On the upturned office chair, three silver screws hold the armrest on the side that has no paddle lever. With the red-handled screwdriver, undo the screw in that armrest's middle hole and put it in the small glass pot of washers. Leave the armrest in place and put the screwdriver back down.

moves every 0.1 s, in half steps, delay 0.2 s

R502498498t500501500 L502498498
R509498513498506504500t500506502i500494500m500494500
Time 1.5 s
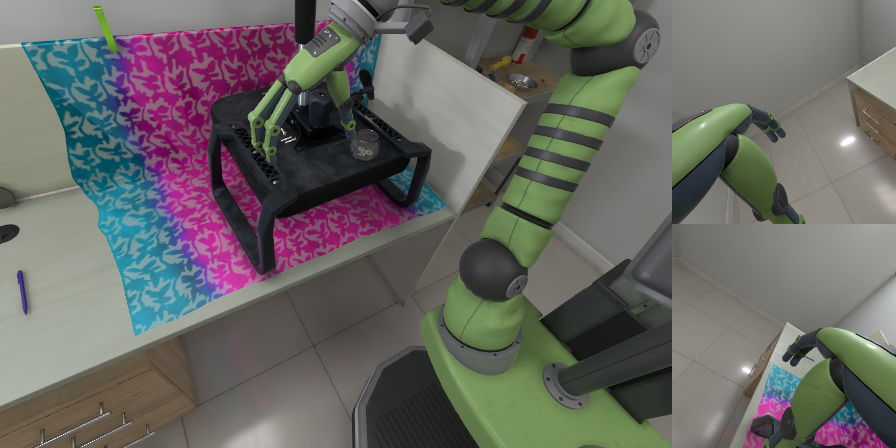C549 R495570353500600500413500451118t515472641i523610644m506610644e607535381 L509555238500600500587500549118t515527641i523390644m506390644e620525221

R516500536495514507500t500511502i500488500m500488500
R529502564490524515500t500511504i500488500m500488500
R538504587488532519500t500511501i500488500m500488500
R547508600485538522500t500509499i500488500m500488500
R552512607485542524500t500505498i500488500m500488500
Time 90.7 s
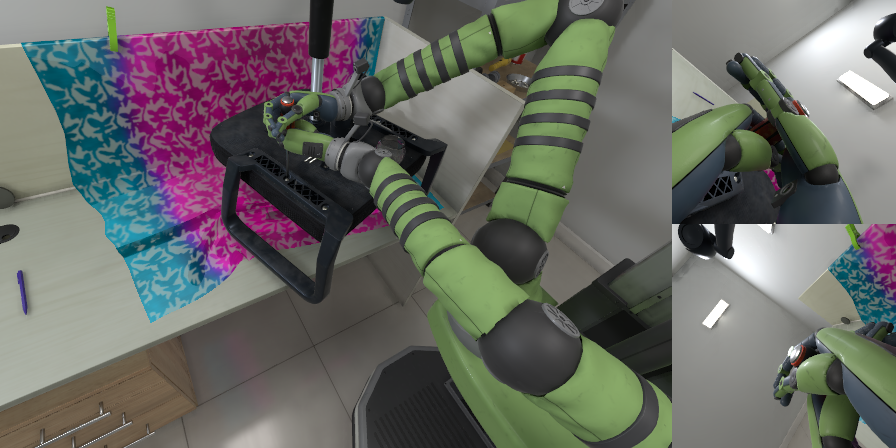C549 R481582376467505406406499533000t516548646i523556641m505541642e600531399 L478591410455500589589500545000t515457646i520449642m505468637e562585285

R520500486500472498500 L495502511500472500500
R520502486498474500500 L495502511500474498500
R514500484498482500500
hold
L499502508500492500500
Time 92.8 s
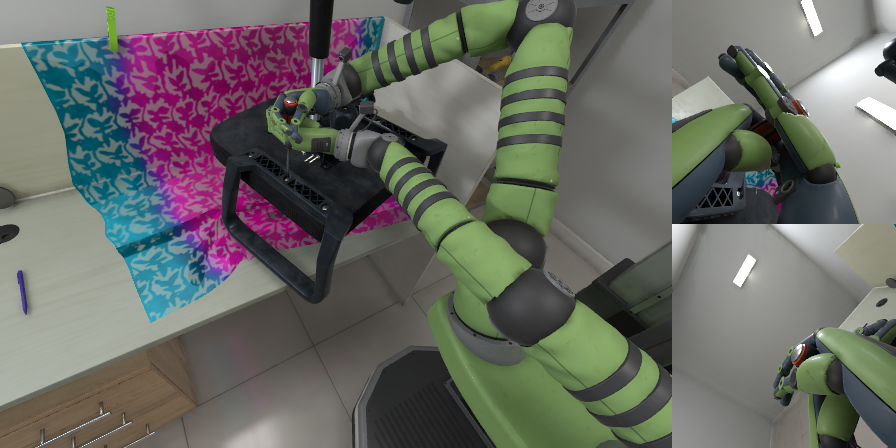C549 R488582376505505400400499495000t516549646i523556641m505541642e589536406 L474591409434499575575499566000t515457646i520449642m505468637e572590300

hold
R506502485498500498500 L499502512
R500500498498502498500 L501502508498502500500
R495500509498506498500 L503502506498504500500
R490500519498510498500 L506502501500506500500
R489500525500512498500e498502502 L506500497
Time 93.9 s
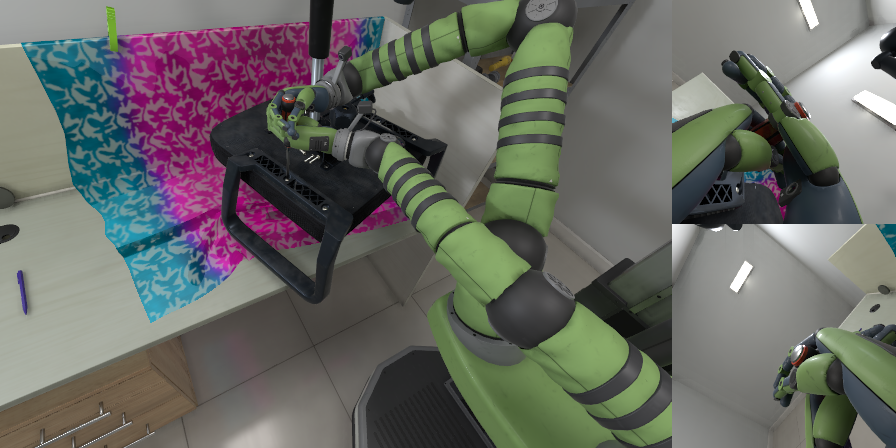C549 R486582379499505400400499501000t517546646i522556641m505540641e589536406 L475592411438501578578500562000t515458647i521448643m505468637e570589298

R501500508t499499500i500502500m500503500 L501496488t499501500i499499500m500496501
Rt499491501i500506500m500509501 Lt498506500i500494500m500489502
Rt498477501i500513502m500514501 Lt498516500i502486500m501479504
Rt497472500i500515502m501517502 Lt498520499i503485500m501476506
Rt499482499i500508502m501513502 Lt498517499i503490501m501484505
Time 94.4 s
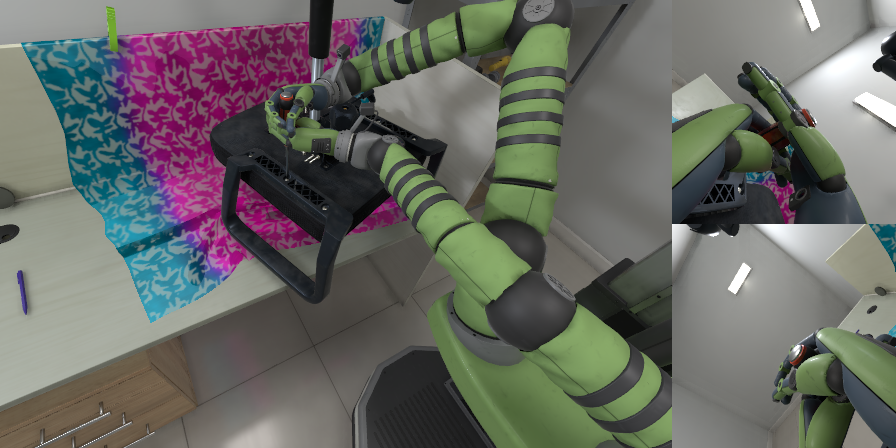C549 R485582381499505400400500501000t517544647i523562641m505545641e589537407 L475592410436500577577500564000t516462647i520444643m505465637e570589297

Rt500496499i500500501m501505501 Lt500505500i502500501m500492503
Ri500495500m500500501 Lt501499500i501505500
Rt500503500i500495500 Li500506500
Ri500495500 Li500505500m500499500
R500498498500502500500i500496500 L502498498500502500500i500504500
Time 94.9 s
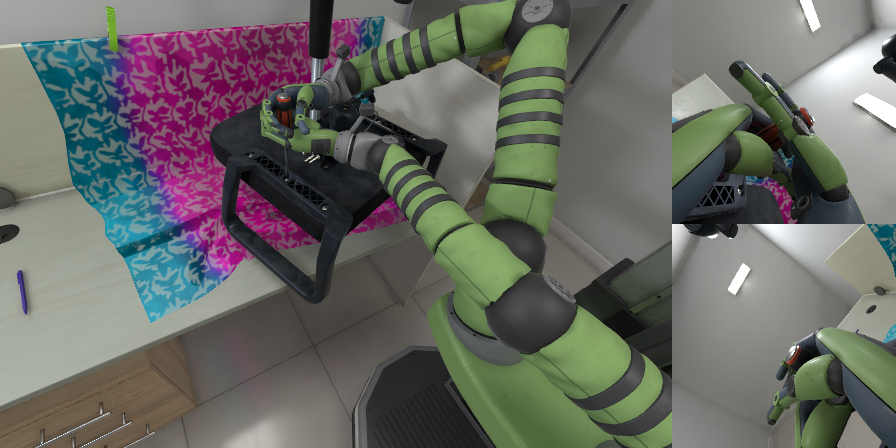C549 R485582382499504400400500501031t515520647i523571644m506561644e589537407 L475592409437500577577500563028t515480647i523434644m506440644e569588297

R498498498500510500500i500496500 L506496499500514500500i500503500
R496498498500518500500i500496500 L510496497500526500500
R496498498498526500500i500496500 L513494495500536500500
R495498495498528502500i500496500 L517496494500542500500
R494500497498530502500 L517496494500544500500
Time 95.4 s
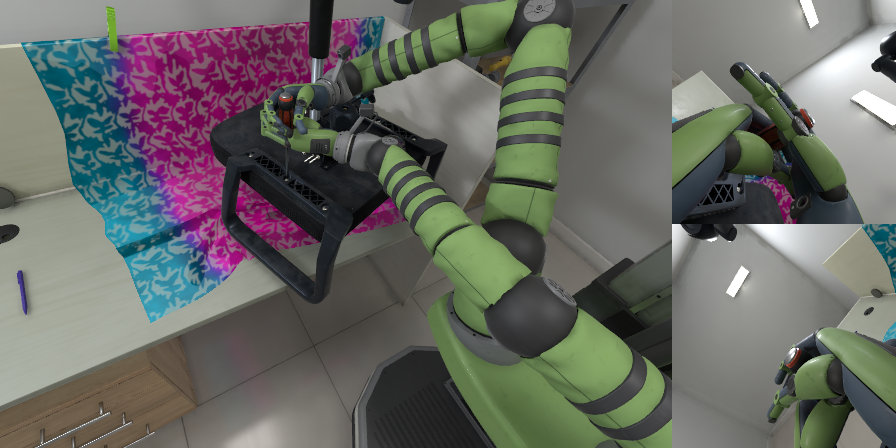C549 R484582382494504400400500506027t515521647i523564644m506561644e591536406 L476591410442500582582500558025t515479647i523439644m506439644e565586291

R494500499498530502500 L517498494500546500500
R494500499498532500500e528486481 L517498494500546500500
R494500499496532500500 L517498492500546500500
R494500499496532500500 L515498492500544502500
R494500499496530502500 L515496490500544502500
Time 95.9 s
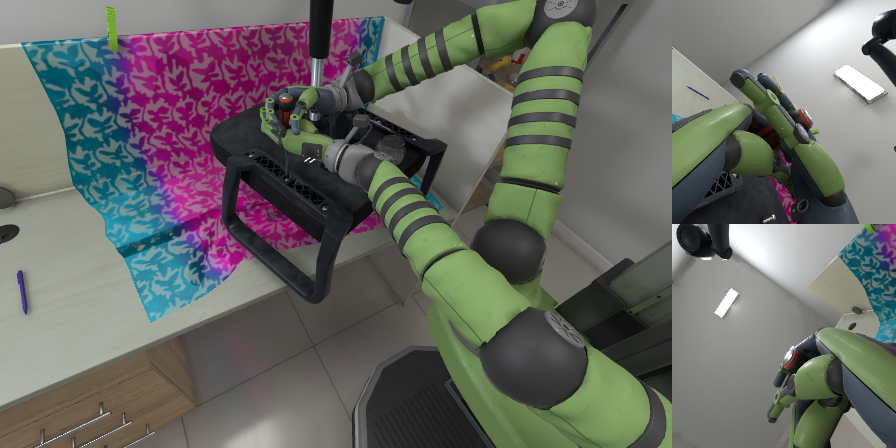C549 R482582382474502403403500526025t515521647i523561644m506561644e597533402 L480591410467500595595500533025t515479647i523439644m506439644e558583277

R496500500498530502500 L513498489500544500500
R496500500498530502500 L513496489498544500500
L509496489498532500500
R500498498498514500500 L507496493
L505498495500508502500
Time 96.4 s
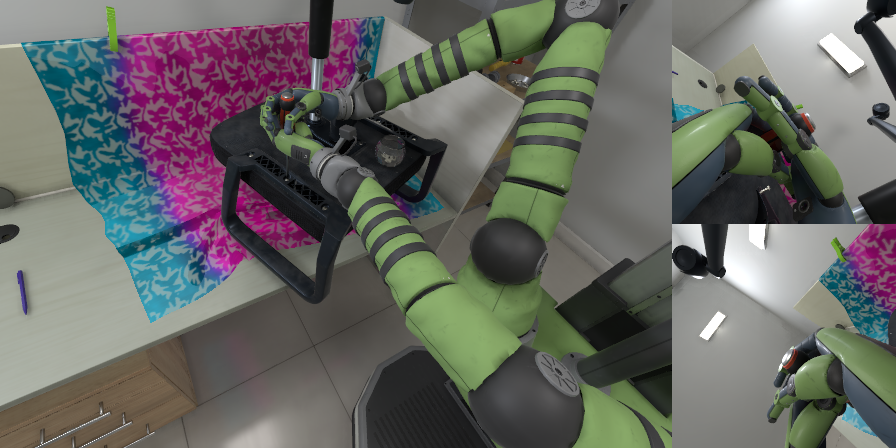C549 R479582382455500410410500545025t515521647i523561644m506561644e604533400 L484591409495500600600500505025t515479647i523439644m506439644e553586269

hold
hold
hold
R500498498m500501499 L502496496
R491496493 L508498487
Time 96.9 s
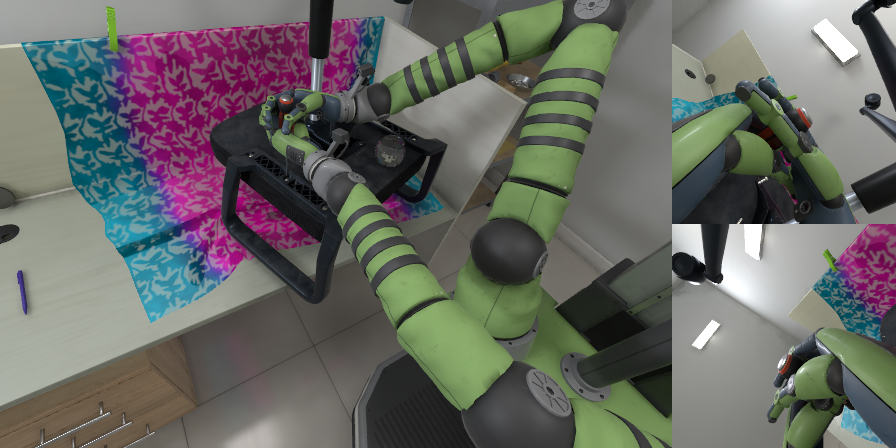C549 R479582382452500412412500548025t515521647i523561644m506561644e605533400 L485591408501500600600500499025t515479647i523439644m506439644e552587267

R485496492 L511498475
R499496510 L508498469
R516496532m500500501 L502500470i500501500
R528496537 L498500480i500502500
R527496527 L493500487i500502500
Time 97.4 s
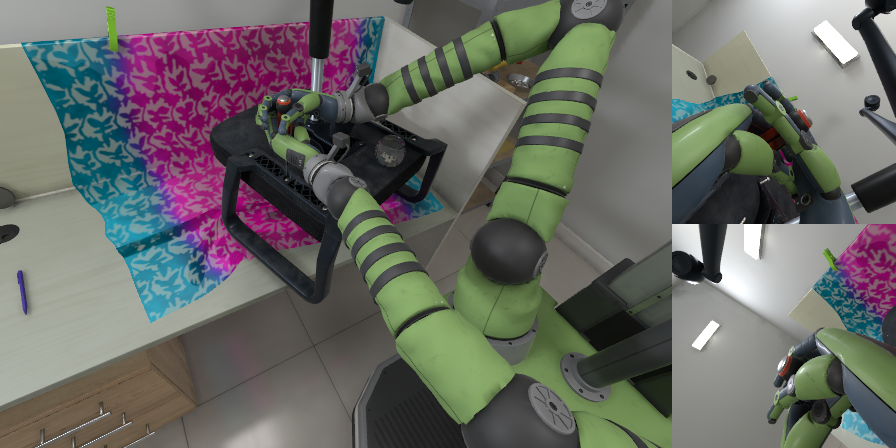C549 R477582382452500413413500548026t515520647i523561644m506562643e604533400 L486591405501500600600500499026t515479647i523437644m506439644e551586264

R521498511 L492498497i500501500
R514498498 L493498507
R510498487 L494498532
R503498476 L497498556t500499500i500499500
R489498458m500499500 L501498559
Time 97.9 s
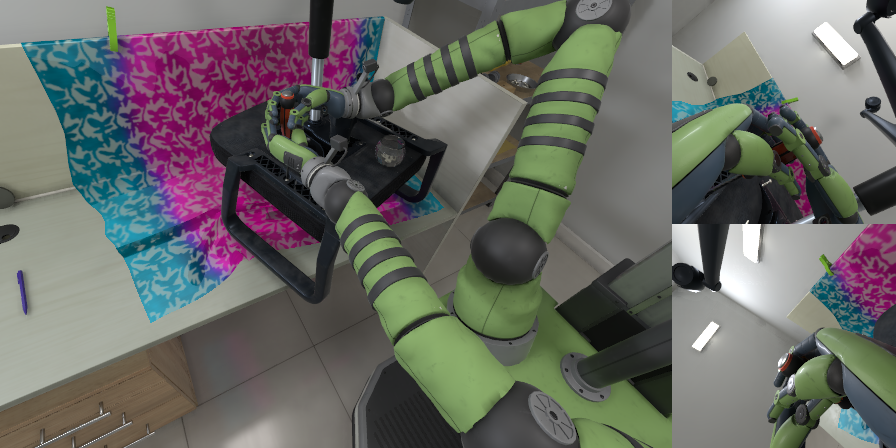C549 R481582387452500412412500548026t515521647i523561644m506562644e606533400 L484591404501500600600500499026t515480647i523440644m506439644e550587262

R474498445e480494500 L507498547t500497500
R472498448i500498499 L509498527t500497500
R476498463 L513498514
R484498482 L514498502
R491498495 L514498498t500499500
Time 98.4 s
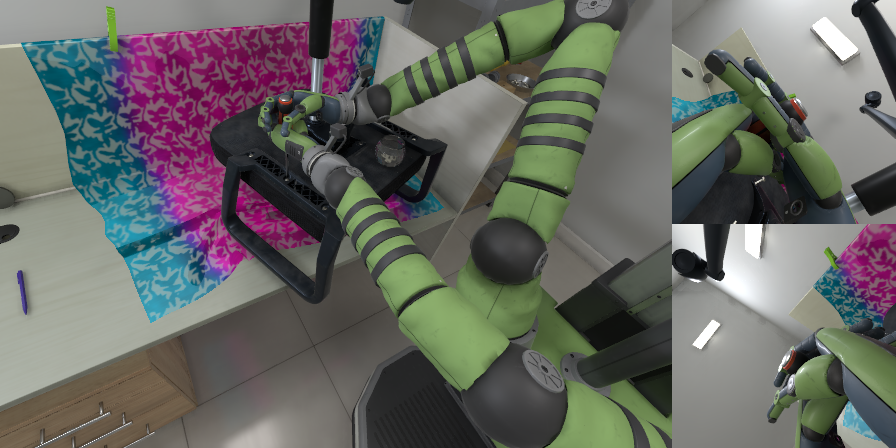C549 R478582379452500412412500548025t515521647i523561644m506561644e605532400 L484591413501500600600500499025t515479647i523439644m506439644e554588273

R494498499 L511498495
L509498495
hold
Lt500501500i499502499
hold
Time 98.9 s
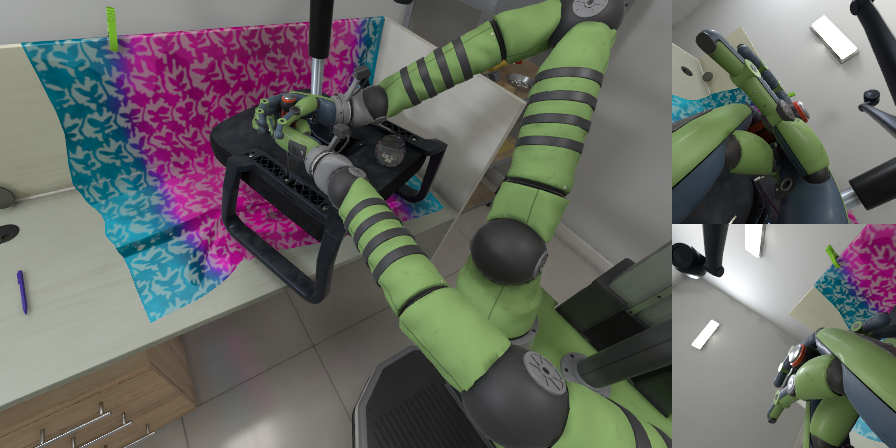C549 R476582378451500413413500549025t515521647i523561643m506560644e603532400 L486591413502500600600500498024t515478647i523438644m506439644e554588272

Rm500501500
R502498502500500500500 L504498496500500500500i500501500
R508494515502512498500 L502496482500502500500
R513492528506526497500 L498496470500506500500
R511492527506536497500 L498496468500508500500t501501500i501501500
R504494517504542498500i500498501m500497500 L499496476500512500500i501499500m500503500
R495496507502544500500i500496501m500495500 L501498488500510500500m500505500
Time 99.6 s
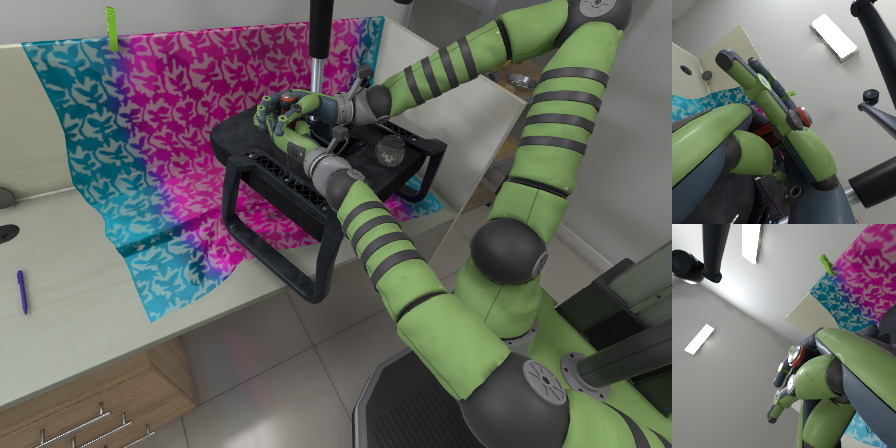C549 R476581382443503418418500557026t515521647i523561643m506561644e607531397 L486591410504500600600500496024t515479647i523440643m506439644e552588268

R492498503500544500500t500499500i500495500m500495500 L503500494500510500500
R494500501500532498500i500494500m500495500 Lt499500500m500505500
R498500500500520498500i500494500m500495500 Lm500505500
Ri500495500m500495500 Lm500505500
Ri500500499m500495500 Lm500505500
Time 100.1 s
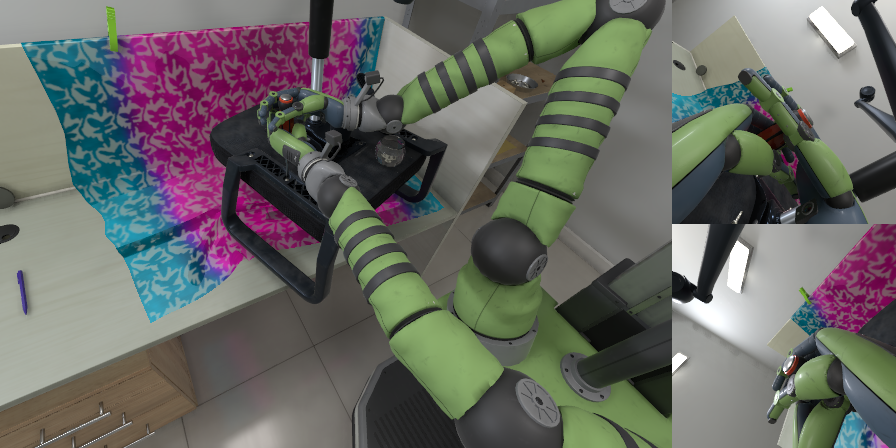C549 R474581384425504434434500575019t515520647i523553644m506554644e608526390 L486591408510500600600500490022t515479647i523439643m506447644e551591266

Rm500495500 Lm500505500
Ri500502500m500494500 Lm500505500
Rt500507501i499496499m500499499 Lt500494500i499503499m500501499
R502498496500498502500t501521500i498487495m500496496 L502498498500498500500t501479500i498511497m500504497
R505498495500490502500t502534497i496480491m499493495 L500498502500490500500t502466497i497518493m500507495
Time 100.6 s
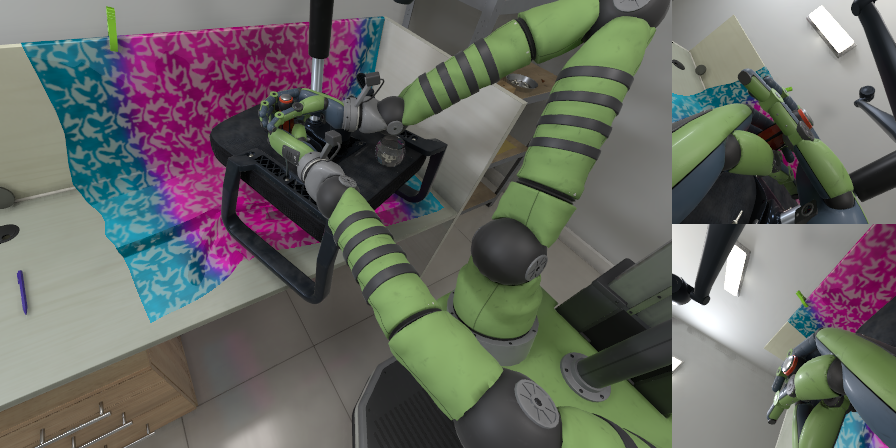C549 R474581384424504435435500576015t515520647i523553644m506546644e608526390 L486591408510500600600500490018t515479647i523439643m506454644e551591266

R507498493500480502500t502533495i497482491m499492495e512532538 L498498504500478500500t502467495i498517492m500508495
R511500493500470500500 L495498505500470502500t502470494i498516494m499511496
R511500493500466500500i497487495m500496498 L495498507500466500500i498514496m499512496
R511500493500464500500 L495498509500466502500
R511502491502464500500i495488495 L493500509500464500500t501476493i498517493
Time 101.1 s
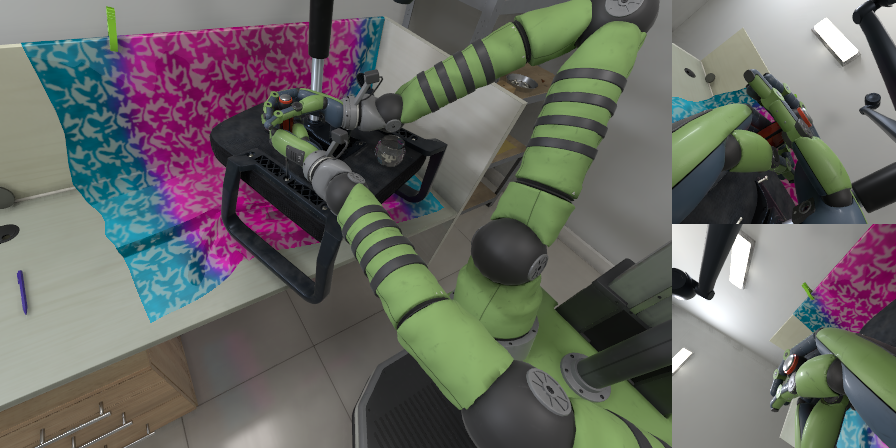C549 R475581383431503428428500569000t515534648i525545639m505542640e610529394 L485591409499500600600500501000t516459647i522449640m505458641e552587268

R513502489500464500500 L495500509500464502500
R514502487500464500500 L495500509498464502500i497516494
R514502487498462500500 L493498509498464502500t500474493i497514495m500504497e530498556
R514504487498462498500 L493498509498462502500
R515504490498462498500 L491500509500462500500
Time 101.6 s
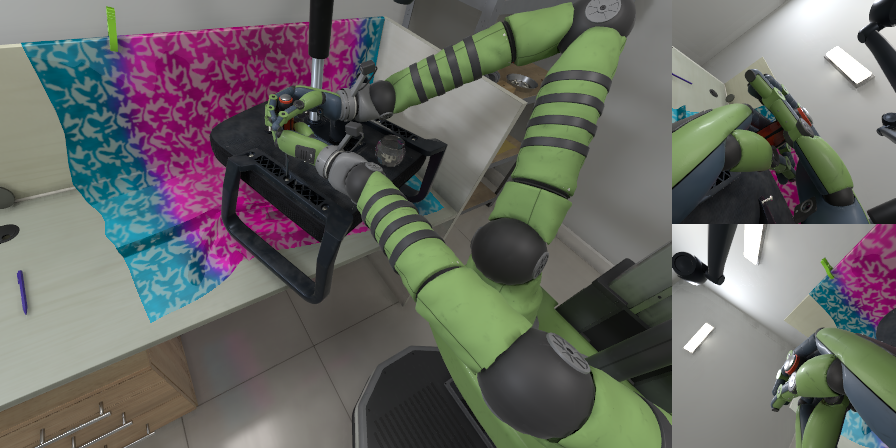C549 R478581382449504414414499551000t514535647i521546640m506543640e609534400 L482591409477500597597499523000t516459647i522449640m505462640e556582274

R517504490498462498500 L491498511500460502500t499476494m499506497
R517504490498462500500t502523496i498487495 L487498509498462502500
R517504490498462500500 L487498511498462502500t502475494i497516494
R517504492498462500500i498485494 L485500508498462500500
R517504492498464500500t502524495i497484492 L485500508500464500500
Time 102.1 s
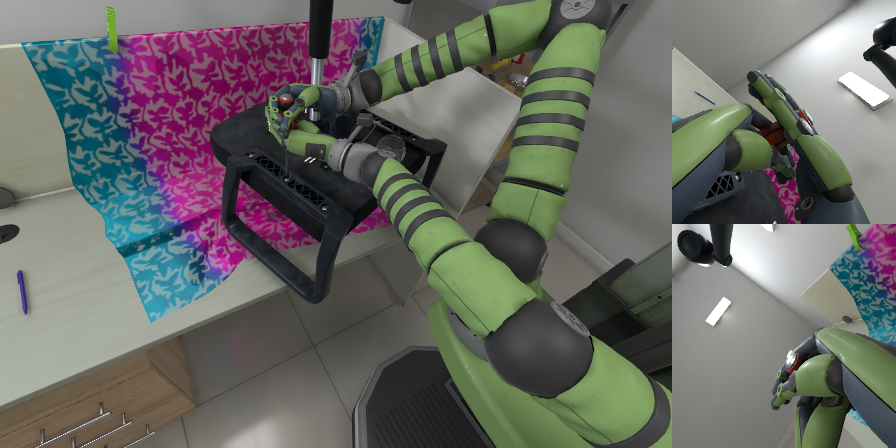C549 R482581382474505404403500526000t515536647i522547641m506543641e599534403 L479591409452500588588500548000t515457646i522448641m504462640e563582286

R515502494496474500500 L489500505
Ri496485493 L494500503500486500500t502474492i497520492m501508497
hold
hold
Lm498505498
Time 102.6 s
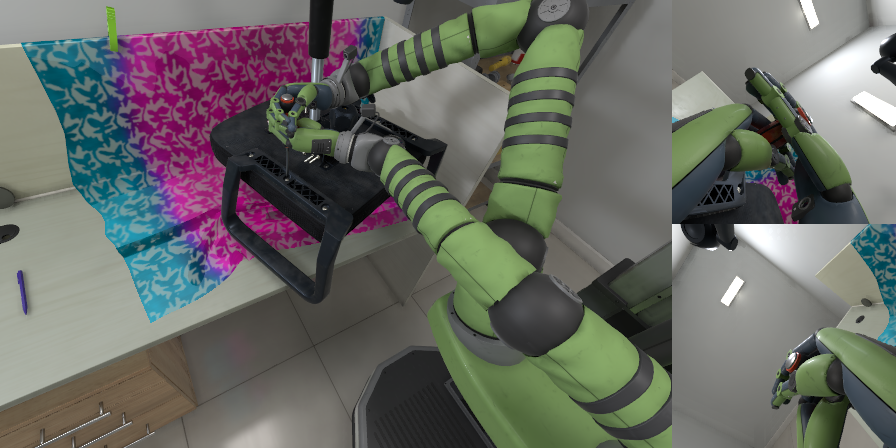C549 R484581382488504401401500512000t515537647i522547640m506543641e594536406 L476591409438500578578499562000t518458646i523449641m507464640e569586295

hold
Lt499479495i496514495m499503499
R503502494 L500498502t502493499i499505499m501501500
R500502498 L500500500t503501500i501500500m502499500
R500502500 L500498498t502502500i501499499m501498500
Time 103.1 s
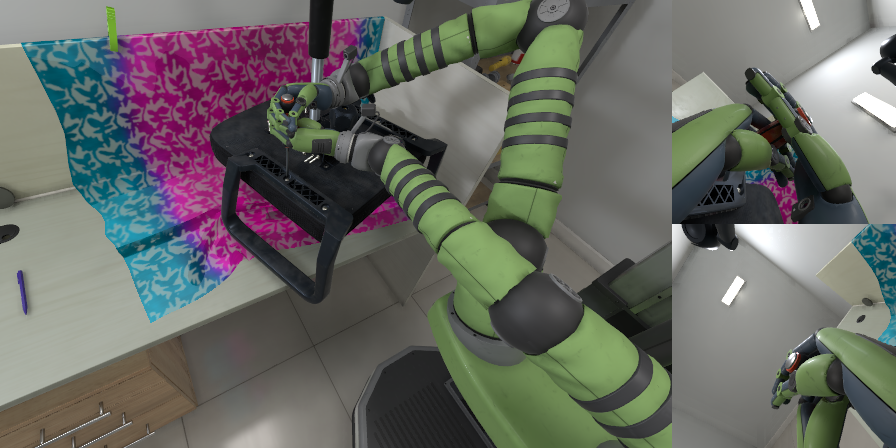C549 R484581382489504401401500511000t515537647i522547641m506543641e594537406 L476591409438500578578499562000t516458646i523448641m505465639e569586296

R500502504 L500496496t501502500i500499499m501498500
Lt500502500i500499500m501497500
Lt499506501i500495501m502491501
Lt497515500i500488501m503478503
Lt495517499i500487502m500479503
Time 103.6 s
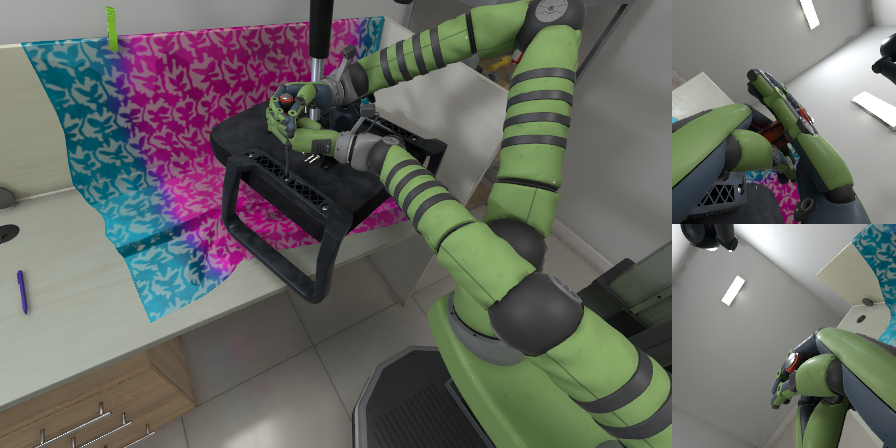C549 R484581382489504401401499511000t515537647i522547640m506543641e594537406 L476591409438500578578500562000t519463647i524445641m507462639e569586296

Lt495515499i499493502m500488503
Lt498504500i499501501m498497502
Lt500498500i499505500
Li500505500
Li500504500m499500500
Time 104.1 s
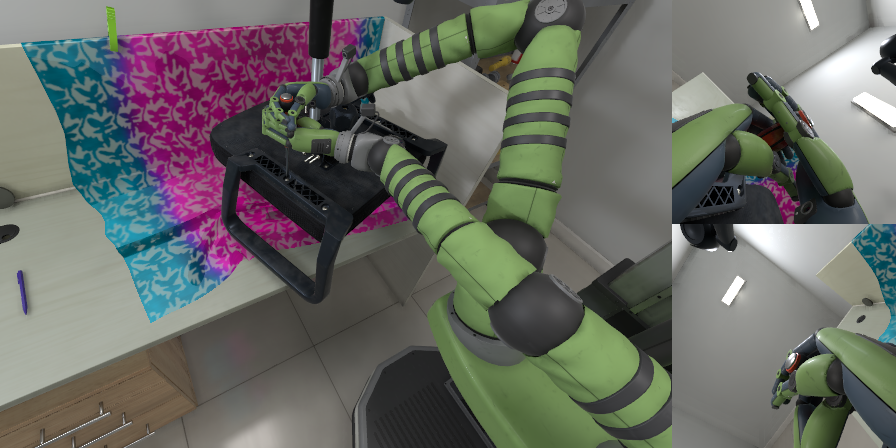C549 R484581382489504401401500511000t515537647i522547640m506543641e594537406 L476591409438500578578500562027t514480647i523435644m507441644e569586295

L504498496500506500500i500504500
L509496495500520500500
L513494491500532500500
L515496492500542500500
L515496494500546500500
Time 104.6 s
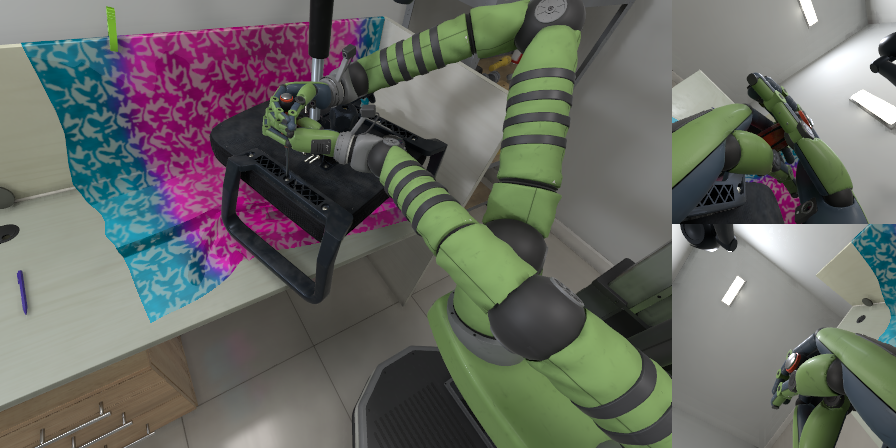C549 R484581383489504401401500511000t515537647i522547640m506543641e594537407 L477591409442500581581500558022t514478647i523440644m506441644e568585294

L515500494500548500500
L515498494500550500500
L515500494500550500500
L515498492500550500500
L515498492500548500500
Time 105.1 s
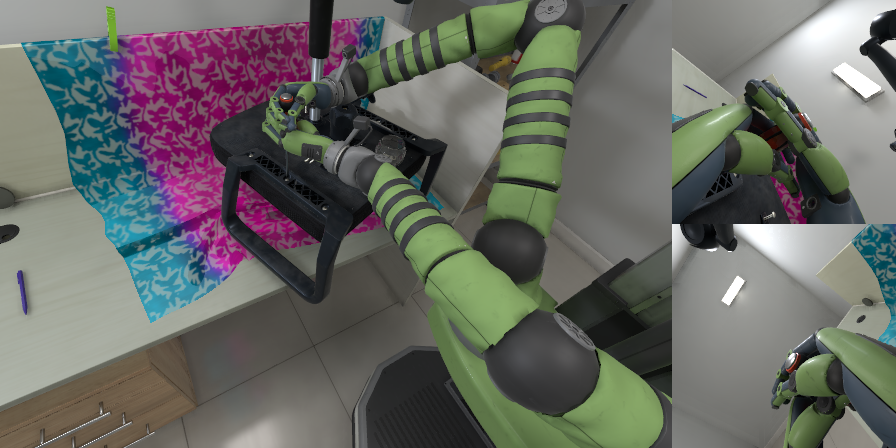C549 R484581382489504401401500511000t515537647i522547640m506543641e594537407 L481591409471500596596500529022t514478647i523440644m506441644e558580277

L513498491500548500500
L513500491500548500500
L509500491500542500500
L507500491500530500500
hold
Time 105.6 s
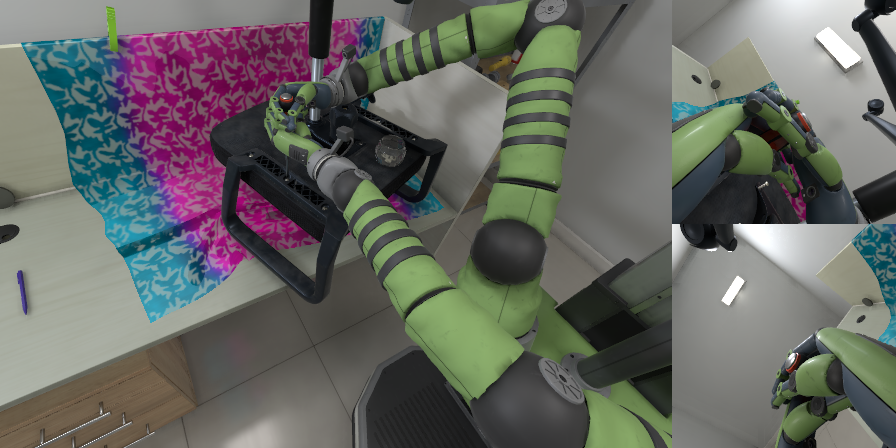C549 R484581382489504401401500511000t515537647i522547640m506543641e594537407 L485590408499500600600500501022t514478647i523440644m506441644e554584269

hold
Lt500495500i500505500m500505500
L502498498500500502500
Lt500495500i500505500m500505500
Lt500501500i500499500m500505500
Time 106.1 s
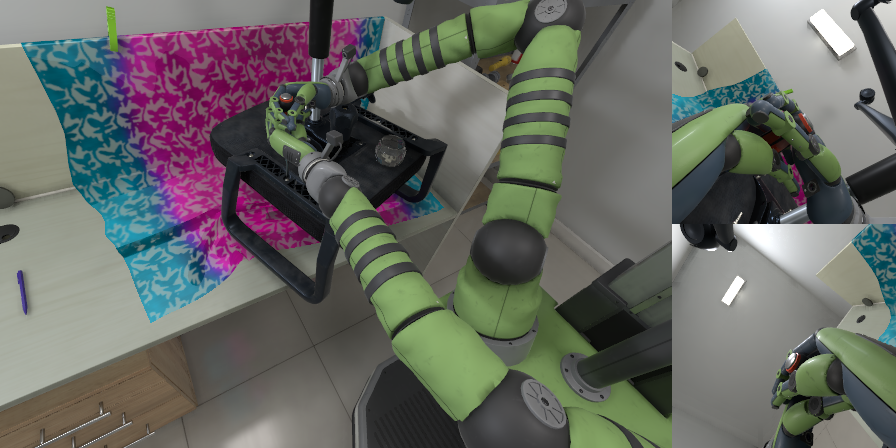C549 R484581382489504401401500511000t515537647i522547640m506543641e594537407 L486591407508500600600500492017t515475647i523443644m506443644e551589266

Lm500505500
Lm500505500
Lm500505500
Lt501496500i499503499m500501499
Lt501481499i498511496m500504497
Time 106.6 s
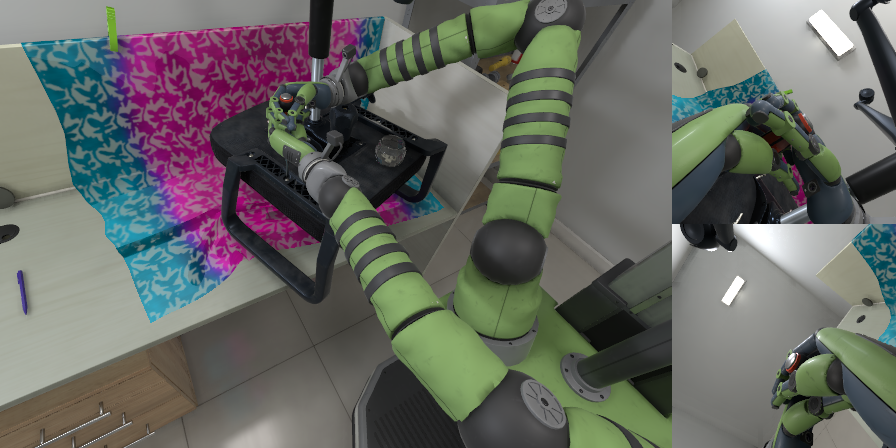C549 R484581382489504401401500511000t515537647i522547641m506543641e594537406 L486591407508500600600500492012t514475647i523443644m506452644e551589266

Lt502467497i497518492m500507495
Lt502465494i497519491m499509495
Lt502468493i497518493m499509496
L500500498500500500500i498515494
Li498514495
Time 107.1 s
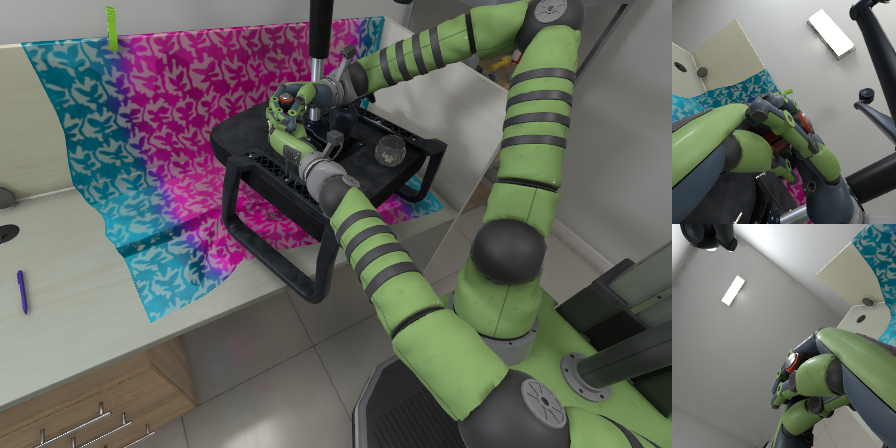C549 R484581382489504401401500511000t515537647i522547641m506543641e594537407 L486591407508500600600500492000t515463647i522451640m505456641e551589266

hold
hold
R502498498500500500500
hold
hold
hold
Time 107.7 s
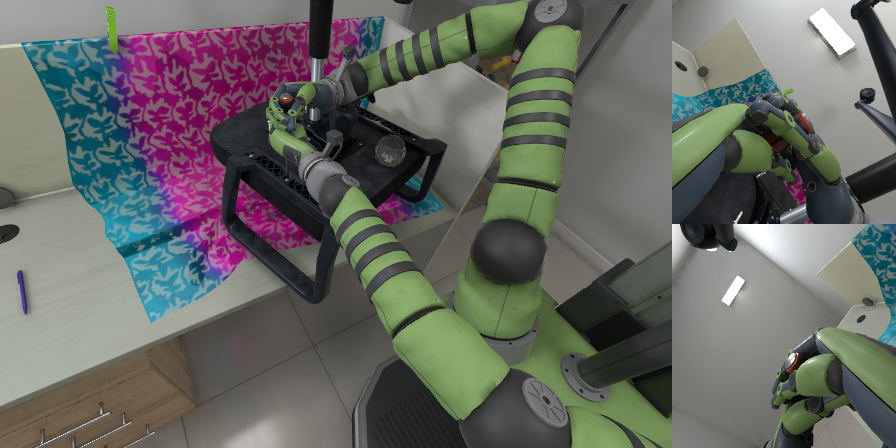C549 R484581382489505401401499511000t515537647i522547641m506543641e594537406 L486591408509500600600499491000t515463647i522451640m505457641e551588266

R502498498500500500500 Lt501470493i497513496
hold
hold
Ri497485493
Rt501517497i498489495m500496498
Rt500505499i500497498m500499499
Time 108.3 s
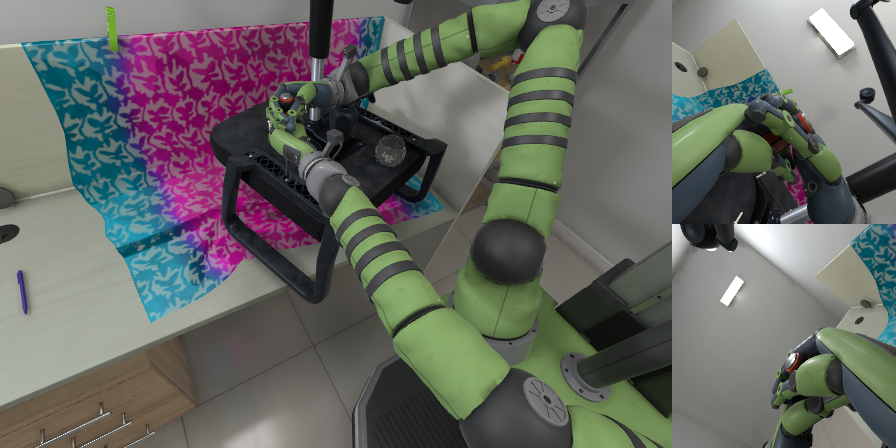C549 R484581382488506401401499512000t515537647i522547641m506543641e594536406 L486590408508500600600500492000t515463647i521450641m505457642e551588266

Rt499498500i501502500m500501500 L500502498
Rt499498500i500502500m500502500 L500504498
Rt499498500i500502500m500503500
Rt499498500m500503500 Lt500470493i499514495
Rt500493501i500505501m500508501
Rt500490500i500509502m500511502 L502502498
Rt500489499i500511503m500510502
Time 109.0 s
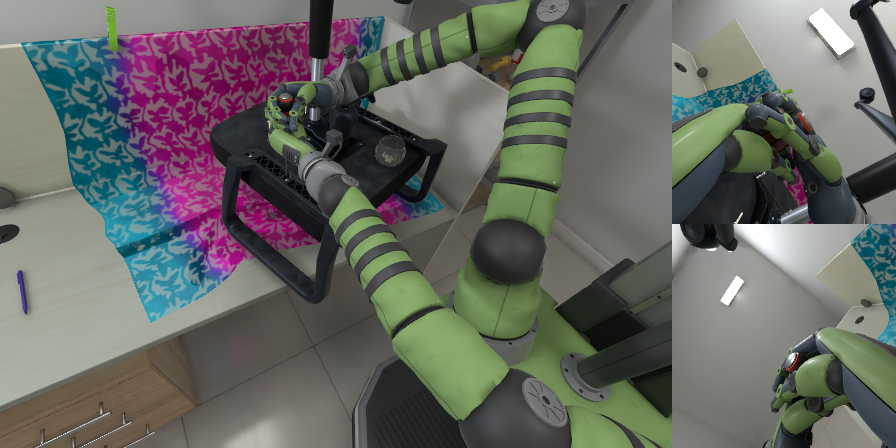C549 R484581382488505401401500512003t514532647i523552641m506547641e594536406 L486591407509500600600500491000t515462647i522450641m505457642e551588266

Rt500495499i500504502 Li497512496
Ri500499501m500502501
Ri500497500m500501501
hold
R500498498500502500500 L502502500502496500500
R498500498498510500500 L500502502502486500500t499471492
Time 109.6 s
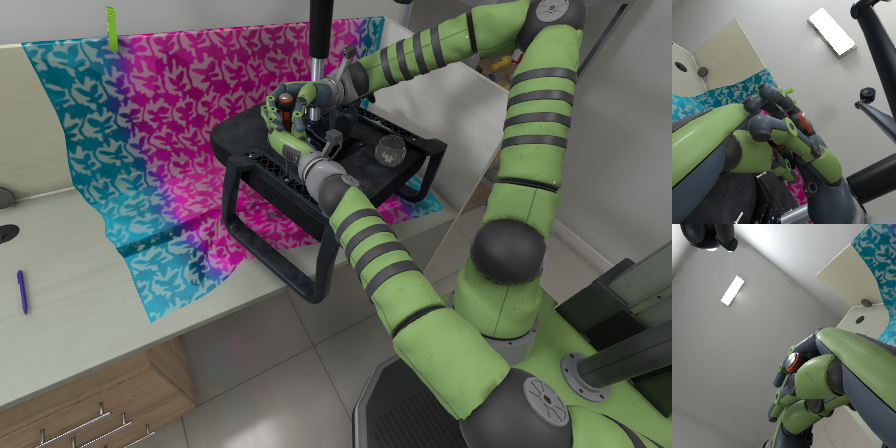C549 R484581382488505401401499512023t514522647i523560644m506559644e594536406 L486591407509501600600500491000t515462647i522450642m505456642e551588266

R496500498496524500500 L498502504502472500500
R494500497496536500500 L495502505502462500500
R492500497498544500500 L491504505500454500500
R491498495500548500500 L490504503500452502500
R489498495500550500500 L488504503500450502500
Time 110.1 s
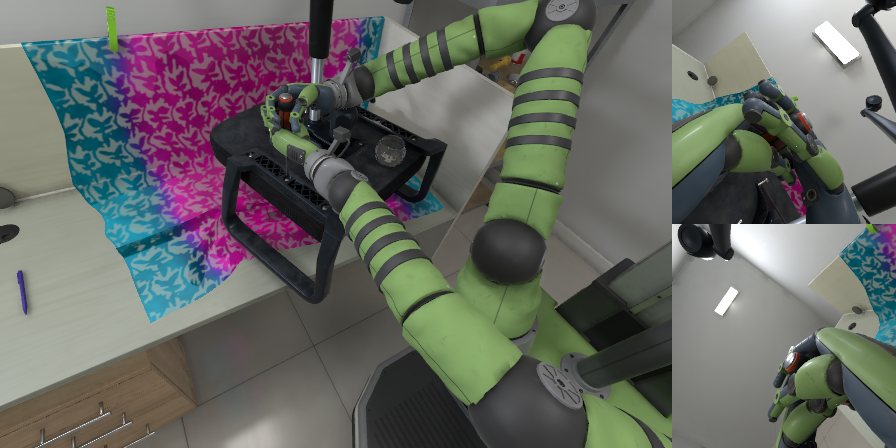C549 R482581382477503403403500523023t514522647i523560644m506559644e597536405 L485590408497500600600499503000t514463647i522448642m505457642e553584268

R488498497500550500500 L488502501502448502500
R488500497500550500500e558506489 L488502503502448500500t499471493
R490500499500548500500 L490502503502448500500
R490500497500548500500 L490502501500450500500
R490500497500548498500 L490502501500450502500
